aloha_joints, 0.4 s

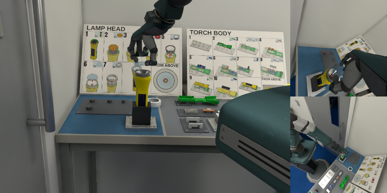R joints -12 16 127 0 0, 535 114 191, 0 0 -100, 98 20 0, 24, tips 17 20 106, 16 74 108, 6 44 69. Torso joints 707. Camera -135 470 372, 82 -45 -34, -47 -88 4
[-0.204, 0.277, 2.211, 0.007, 0.007, 0.25, 0.017, 0.020, 0.106, 0.016, 0.074, 0.108, 0.006, 0.044, 0.069, 0.707]

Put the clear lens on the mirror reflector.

[-0.199, 0.271, 2.218, 0.012, 0.006, 0.23, 0.017, 0.021, 0.106, 0.017, 0.072, 0.107, 0.006, 0.044, 0.069, 0.707]
